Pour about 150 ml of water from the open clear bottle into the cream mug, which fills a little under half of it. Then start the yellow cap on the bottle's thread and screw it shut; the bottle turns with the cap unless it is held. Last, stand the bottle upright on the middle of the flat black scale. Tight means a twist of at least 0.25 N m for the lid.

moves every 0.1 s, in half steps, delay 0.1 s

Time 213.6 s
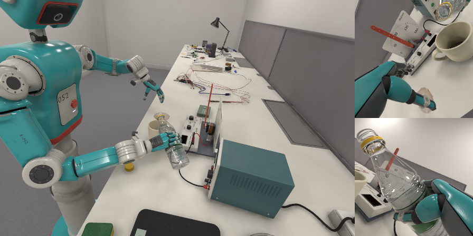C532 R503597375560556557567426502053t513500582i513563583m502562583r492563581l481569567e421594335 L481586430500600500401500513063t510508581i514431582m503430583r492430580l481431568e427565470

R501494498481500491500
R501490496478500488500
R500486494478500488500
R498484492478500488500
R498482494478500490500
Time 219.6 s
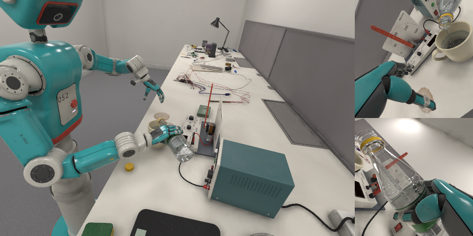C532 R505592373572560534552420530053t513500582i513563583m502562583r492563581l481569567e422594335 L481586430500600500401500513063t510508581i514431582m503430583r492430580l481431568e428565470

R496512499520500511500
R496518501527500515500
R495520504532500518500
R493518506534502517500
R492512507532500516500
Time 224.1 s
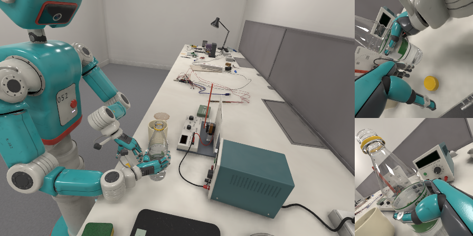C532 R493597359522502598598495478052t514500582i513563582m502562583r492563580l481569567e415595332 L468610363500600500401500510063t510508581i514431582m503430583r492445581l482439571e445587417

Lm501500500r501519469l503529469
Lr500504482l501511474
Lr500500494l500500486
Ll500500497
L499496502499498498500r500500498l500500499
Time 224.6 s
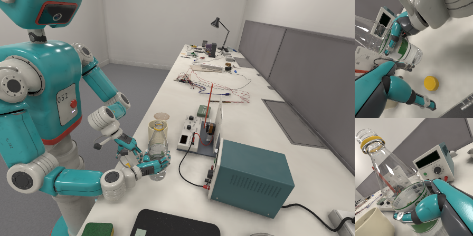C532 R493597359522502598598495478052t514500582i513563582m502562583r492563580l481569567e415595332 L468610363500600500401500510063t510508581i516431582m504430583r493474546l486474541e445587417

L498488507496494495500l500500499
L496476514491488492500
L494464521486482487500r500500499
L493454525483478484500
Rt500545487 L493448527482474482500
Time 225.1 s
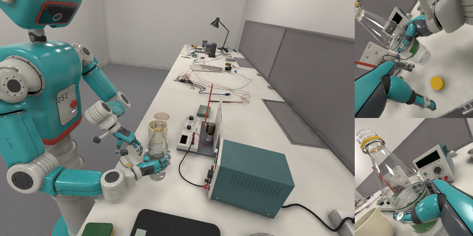C532 R493597359522502598598495478052t514500582i513563582m502562583r492563580l481569567e415595332 L467604366507599493400507500063t510508581i516431582m504430583r493474544l485474539e444588419

L494448523480474481500e472520496
L495454524480474481500e444536485
L496462528482472482500e447530489
L500468529482472482500e468516497
L504474526482474480500e475510501
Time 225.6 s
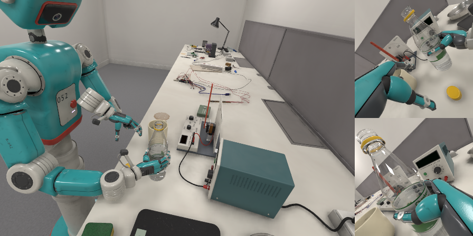C532 R493597359522502598598495478052t514500582i513563582m502562583r492563580l481569567e415595332 L467592372527594480406521473063t510508581i516431582m504430583r493474544l485474539e436593418

L503478524482474480500e473512502
L503482524482474480500e469512501
L505486524482474480500e467512501
L507492523482474480500e471510502
L507494523480474481500e481506508
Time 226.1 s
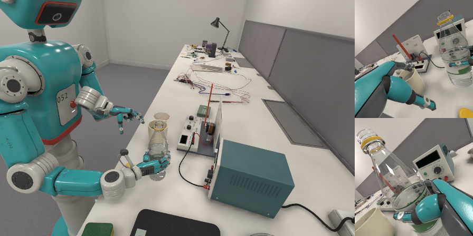C532 R493597359522501598598495478052t514500582i513563582m502562583r492563580l481569567e415595332 L469587378548584474420530448063t510508581i516431582m504430583r493474544l485474539e428596418

L507496523480474481500
L509498522482474482500
L511500522482472482500
L511500522480472481500
L511502522480474481500
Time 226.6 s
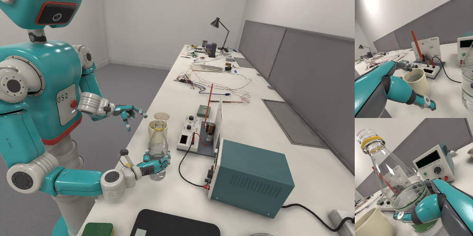C532 R493597359522502598598495478052t514500582i513563582m502562583r492563580l481569567e415595332 L473586384568569475441530425063t510508581i516431582m504430583r493474544l485474539e424597420

L511504522482474480500
L511504522482474482500
L511504522480474483500
L510504520480474481500
L510504520482474480500
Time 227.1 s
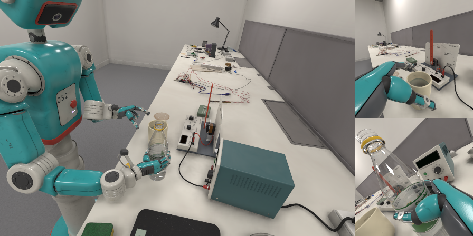C532 R493597359522502598598495478052t514500582i513563582m502562583r492563580l481569567e415595332 L476587390583552482466523409063t510508581i516431582m504430583r493474544l485474539e421598421

L511502522482474482500
L513502521480472483500e508498493
L512504519480474481500
L512504519482474480500
L510502518483476484500
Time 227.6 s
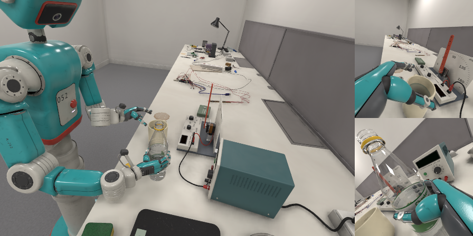C532 R493597359522501598598495478052t514500582i513563582m502562583r492563580l481569567e415595332 L480587395594535496492510401063t510508581i516431582m504430583r493474544l485474539e422598419

L507502517486480487500
L506502513491486490500
L504500507494492493500
L501498504495496497500
L499500502498498499500
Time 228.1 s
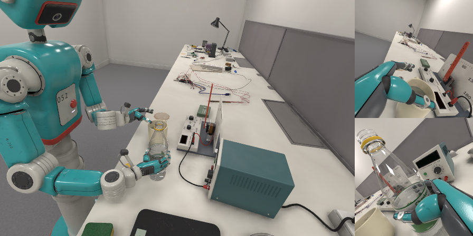C532 R493597359522502598598495478052t514500582i513563582m502562583r492563580l481569567e415595332 L482588398596526506507500400063t510508581i516431582m504430583r493474544l485474539e423597417

hold
hold
hold
Lt500501500i500499500
L499498502t500505498i499494497m500497498r500500503l501500501
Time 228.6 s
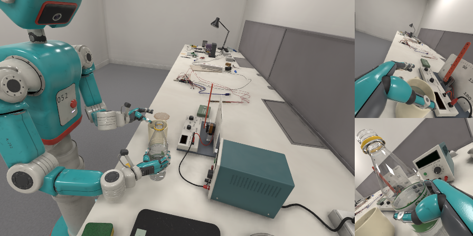C532 R493597359522502598598495478052t514500582i513563582m502562583r492563580l481569567e415595332 L482588398596526507507500400063t510508581i516431582m504430583r493474544l485474539e423597417

Lt499511494i499488493m499490495r499494519l501500510
Lt499513491i498483489m499485491r498468532l498485527
Lt499512490i499487491m498485490r496445524l494458525
Li499491492m499491493r497448509l493445507
Lt501504496i500494494m499495496r501468495l495455489
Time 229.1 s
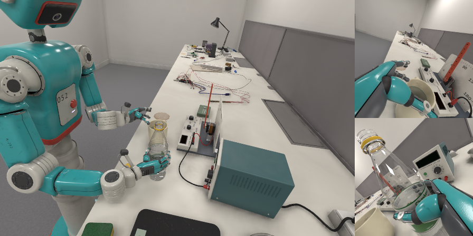C532 R493597359522501598598495478052t514500582i513563582m502562583r492563580l481569567e415595332 L482588398596526507507500400063t509522572i514416574m503415573r490436578l482451570e423597417

Li500495495r503488494
Lr502493495l500493493
hold
Li500498497
Ll500499499
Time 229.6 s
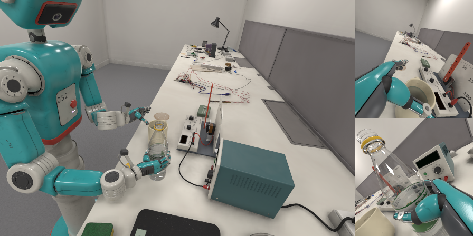C532 R493597359522502598598495478052t514500582i513563582m502562583r492563580l481569567e415595332 L482588398596526507507500400063t510525569i514412571m502412571r492413569l479417555e423597417

Rt499545487i501474498m500483497r501492501
hold
hold
hold
Rr500493500
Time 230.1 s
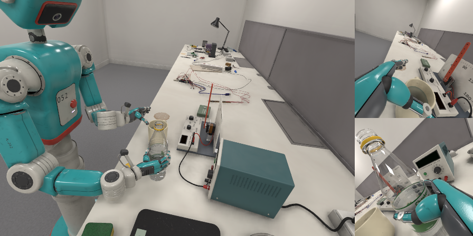C532 R493597359522501598598495478052t514500582i514563582m502562583r492563581l481569567e415595332 L482588398596526507507500400063t510525569i514412571m502412571r492412568l479417554e423597417

hold
hold
hold
hold
hold
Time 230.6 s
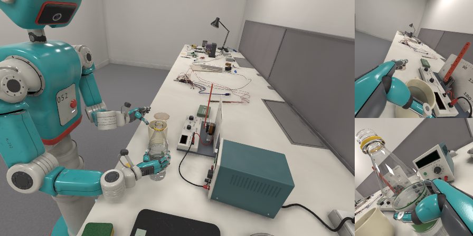C532 R493597359522501598598495478052t514500582i514563582m502562583r492563580l481569567e415595332 L482588398596526507507500400063t510525569i514412571m502412571r492412568l479417554e423597417

hold
hold
hold
hold
hold
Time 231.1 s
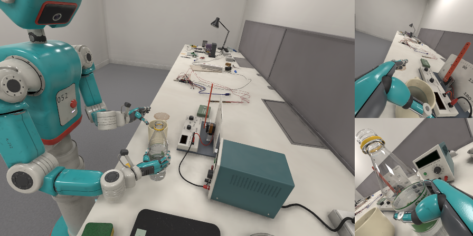C532 R493597359522501598598495478052t514500582i514563582m502562583r492563580l481569567e415595332 L482588398596526507507500400063t510525569i514412571m502412571r492412568l479417554e423597417

hold
hold
hold
L499508502
L501520502
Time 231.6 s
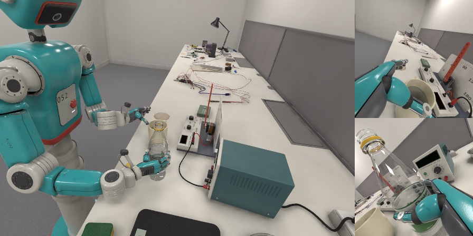C532 R493597359522501598598495478052t514500582i514563582m502562583r492563580l481569567e415595332 L482588398596526507507500400063t510525569i514412571m502412571r492412568l479417554e423597417

L505538503
L509554502
L509562502
L509560503
L516548504
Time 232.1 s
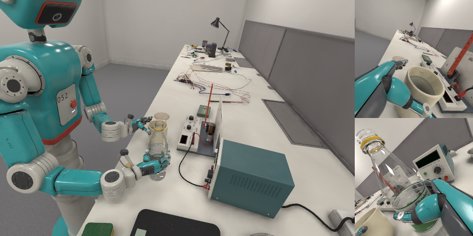C532 R493597359522501598598495478052t514500582i514563582m502562583r492563580l481569567e415595332 L484601398596526507507500400063t510525569i514412571m502412571r492412568l479417554e421598418

L524532503
Rt500545487i499473498r501493501 L521516502
L513506502
L505502503
Li501499497
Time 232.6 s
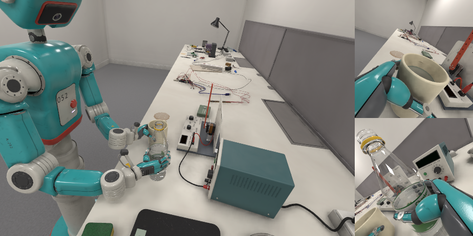C532 R493597359522502598598495478052t514500582i513563582m502562583r492563581l481569567e415595332 L489607399596526507507500400063t510525569i514412571m502412571r492412568l479417554e423597417

Li501499497
hold
Li500501500
L501498502t500496504i499506505m500506504r500505504l502504505
L504498501
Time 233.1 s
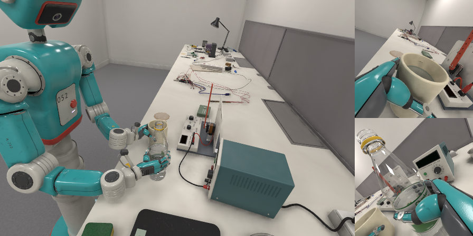C532 R493597359522501598598495478052t514500582i513563582m502562583r492563581l481569567e415595332 L489607399596526507507500400063t510525569i514411569m502412571r492413568l479417554e424597417

L504498501t500496504i500505504l501504505
Lt500500501i500500501m500505504r500505503l501504504
Rr501494500 Lt500503497i500499499m500505503r500505503l501504504
Lt500503497m500505503r500504503l501504504
Lm500505503r500503503l500504504
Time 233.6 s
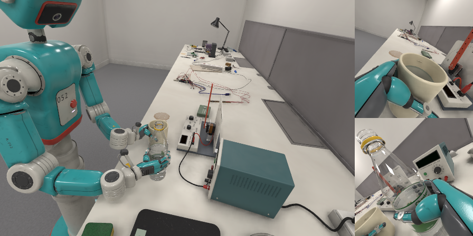C532 R493597359522501598598495478052t514500582i513563582m502562583r492563581l481569567e415595332 L490607399596526507507500400063t510523572i514415572m502421577r492421574l481423562e424597416

Lm500504503r500504503l500504503
Lt500499501m500499500r500502501l500502501
Lt500494504i500503502m500502499l500499499
Lt500493505i500504503m500502500
Lr500501501
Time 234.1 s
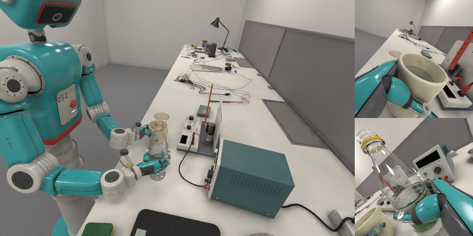C532 R493597359522501598598495478052t514500582i513563582m502562583r492563581l481569567e415595332 L490607399596526507507500400063t510522572i513416572m502423578r492423576l481427564e424597416

Lm500504502r500502501l500501501
Lt500498502i500504503m500507503r500504502l500503502
Lt500495503i500505503m500505503r500504502l500503503
Lt500495503m500505502r500504502l500503502
Lt501494503i500504502m500505502l500503502
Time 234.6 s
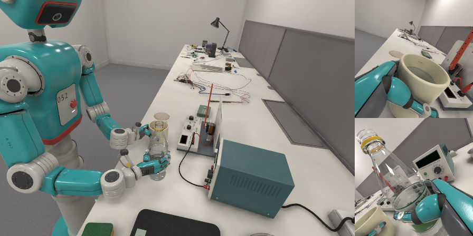C532 R493597359522502598598495478052t514500582i513563582m502562583r492563581l481569567e415595332 L490607399596526507507500400063t509516577i513422576m502425580r492426578l481429566e424597416

Lm500506502r500501500
L496498501t502495502i500503502m500506502r500502500
L494498502i500503502m500507502l500502501
L494500502t501495502i500504503m500508502l500502502
Lt500493502i500505502m500508501
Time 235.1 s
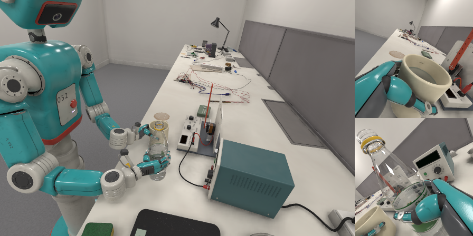C532 R493597359522501598598495478052t514500582i513563582m502562583r492563581l481569567e415595332 L490607399596526507507500400063t510512579i513425579m503427582r492428578l481432568e424597416

Lt500491502i500506502m500509501l500502501
Lt500489503i500508503m500510501r500499500
Lt499489503l500502501
Lt499488503i500508503m499511501l500497498
Lt499486503i500509503r500501500
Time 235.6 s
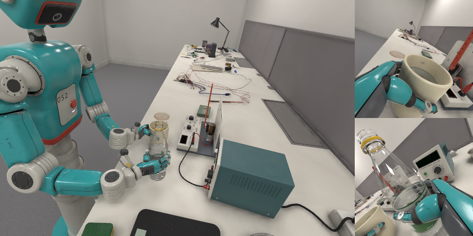C532 R493597359522502598598495478052t514500582i513563582m502562583r492563581l481569567e415595332 L489607399596526507507500400063t510511579i514426580m503428582r492427578l481433569e424597417

Lt500484503i500510503m499511501
Rt501545487r500494500 Lt500483503m500512501l500498499
Lt500482503i500511503
Lt500481502i499512503m500513500
Lt499480502i499513503l500501501
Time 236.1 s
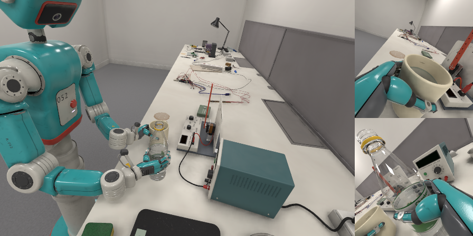C532 R493597359522501598598495478052t514500582i513563582m502562583r492563580l481569567e415595332 L489607399596526507507500400063t510510580i514426580m503428582r492428578l481429566e424597417

Lt499478502i499514504m500515501r500501501
hold
L499498502t499477502i500516504m500517501r500503501l500502501
L499496502t499476501i500518504r500505502l500502501
L499494502t499474501i500519504
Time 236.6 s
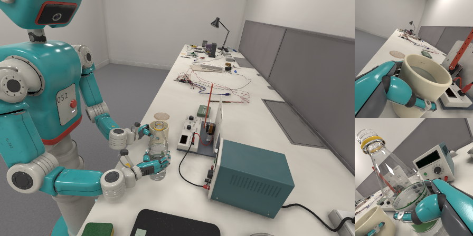C532 R493597359522501598598495478052t514500582i513563582m502562583r492563580l481569567e415595332 L489607399596526507507500400063t510509581i513426579m503427582r492427579l481431568e424597416

L499490502t500473501i500519504m500518501r501505502l500499500e509498503
L498488501t500471501i500520504r501507502
L498486501
Lt501469500i500521504m501520501r501508502l500502501
L496494501t502467500i501522504
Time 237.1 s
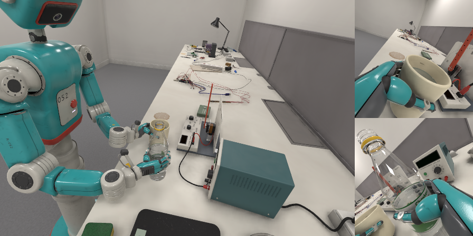C532 R493597359522502598598495478052t514500582i513563582m502562583r492563580l481569567e415595332 L490605399596526507507500400063t509509581i513426579m502427582r491428579l481431568e425597417

Lt502466499i501523504m501521500r501509502l500502501
L498494501t502465499i501524504l500503502
Lt501463498m501521500r501509502
Rr500493501 Lt501462498i500525504m501522500
L496496501
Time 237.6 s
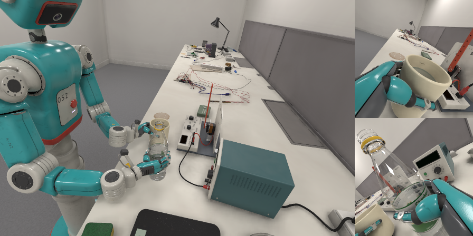C532 R493597359522501598598495478052t514500582i513563582m502562583r492563580l481569567e415595332 L490604399596526507507500400063t510508581i513426579m501427582r491428579l481433569e425597417

L496490501501502498500
L498478501501504498500
L498466501501508496500
L499456498503514495500t499462498i501526504m502522500r502510502l500503502
Rt500545487r500494500 L502450493503522495500
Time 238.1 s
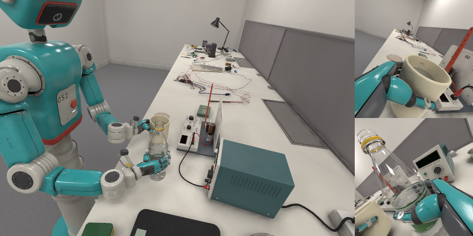C532 R493597359522501598598495478052t514500582i513563582m502562583r492563581l481569567e415595332 L489599399597524503503501400063t510508581i512426579m501427582r491428579l481433569e424597419

L505452488503528497500
L506456484505530496500
L505460482505530496500
L507464481504530499500
L506468479504530499500e521494521
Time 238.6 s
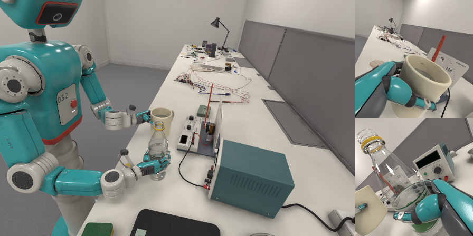C532 R493597359522501598598495478052t514500582i513563582m502562583r491563580l481569567e415595332 L491588394595522479477504403063t510509581i512426579m501427582r491428579l481433569e426597424

L508468479504530499500
L509468481504530499500i502526504r502511503l500504502
L509470481504530499500
L507470481506530498500
L507470481506530498500t498462497r501513503l500505502
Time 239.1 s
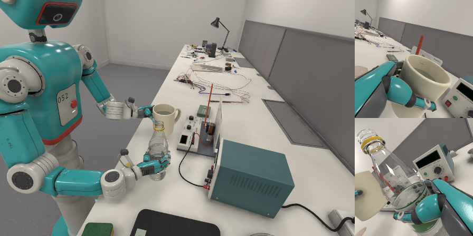C532 R493597359522502598598495478052t514500582i513563582m502562583r491563580l481569567e415595332 L494581387586523454452508413063t510509581i513427579m502427582r492428580l481433569e430595429

L507472481506530498500
L508472483508528500500
L508474483510528499500i501525503r501514502l499501501
L508474483510528499500e532476522
L508474483510528499500t501461498i501522503m501519500r501512502
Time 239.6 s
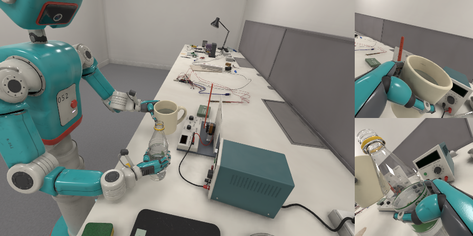C532 R493597359522502598598495478052t514500582i513563582m502562583r491563580l481569567e415595332 L496574382571527435430514430063t507510580i513429580m502429582r491430580l481434569e436592433

L506476484513528500500t502461499r501511502l500505502
L506478486513528500500
L506480486514526498500
L506480486514526498500t503461499i500521503l500501500
L505480488516526499500
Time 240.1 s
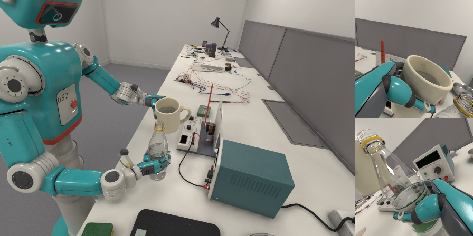C532 R493597359522502598598495478052t514500582i513563582m502562583r491563580l481569567e415595332 L498569377553535423415521452063t508510580i514429580m502429582r491430581l480435569e443585438

L505482488516526499500
L504482486515526500500t502461498i500522503l501500500
L505482488514524498500
L505484488514520498500
Rt499545487r501493500 L503486491512516499500l501497499
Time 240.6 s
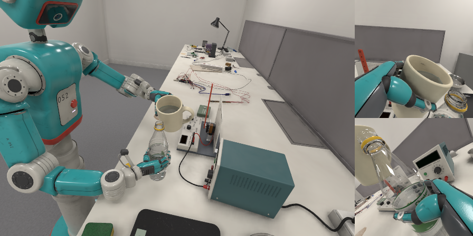C532 R493597359522502598598495478052t514500582i513563582m502562583r491563580l481569567e415595332 L500566373535546418407527476063t510510580i513428580m502429582r491430581l481434569e450577442

L502488493508514500500e517474508
L501490496506512498500e514478506
L499492498504508499500t500462498l500501500e509486502
Le504492499
L498496501
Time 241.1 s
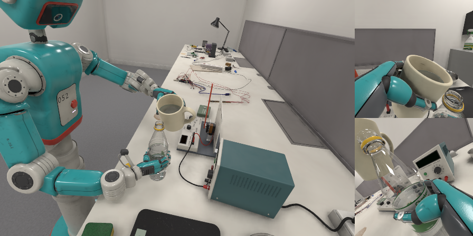C532 R493597359522502598598495478052t513500582i513563582m502562583r492563580l481569567e415595332 L501564371526551418405528488063t511509580i513428580m502429582r491430581l482432568e454572443

Lt499462498l500498499
hold
hold
hold
hold
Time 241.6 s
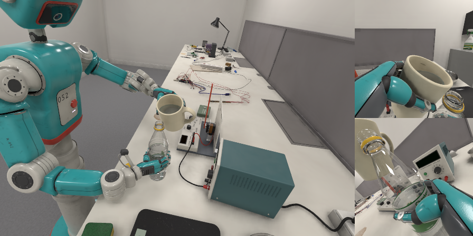C532 R493597359522502598598495478052t513500582i513563582m502562583r492563580l481569567e415595332 L501564371526551418405528487063t510509580i513428580m502429582r491430581l482431567e454571443

L496498499
hold
hold
hold
hold
